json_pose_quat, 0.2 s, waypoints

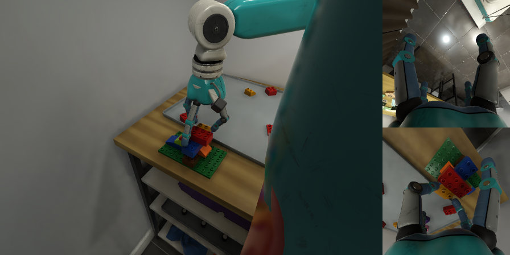R 281 -386 94, 0 0 -100, 100 -4 0, 39, tips 0 -26 122, 80 0 120, 0 26 122, -79 0 120. L 99 518 185, 0 0 -100, 0 -100 0, 126, tips 0 73 123, 73 0 123, 0 -73 123, -73 0 123. Base. Head -58 40. Camera 120 -72 375, 41 -65 -64, -85 -53 0
{"right": {"position": [0.281, -0.386, 0.094], "rotation": [0.002, -0.721, -0.693, -0.001], "gripper": 0.039, "thumb": [0.000, -0.026, 0.122], "index": [0.080, 0.000, 0.120], "middle": [0.000, 0.026, 0.122], "ring": [-0.079, 0.000, 0.120]}, "left": {"position": [0.099, 0.518, 0.185], "rotation": [0.001, -1.000, 0.000, 0.000], "gripper": 0.126, "thumb": [0.000, 0.073, 0.123], "index": [0.073, 0.000, 0.123], "middle": [0.000, -0.073, 0.123], "ring": [-0.073, 0.000, 0.123]}, "base": [0.000, 0.000, 0.000], "head": [-1.011, 0.697]}

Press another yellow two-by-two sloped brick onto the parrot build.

{"right": {"position": [0.279, -0.405, 0.119], "rotation": [0.002, -0.730, -0.683, -0.001], "gripper": 0.045, "thumb": [0.000, -0.029, 0.123], "index": [0.091, 0.000, 0.113], "middle": [0.000, 0.030, 0.123], "ring": [-0.093, 0.000, 0.112]}}
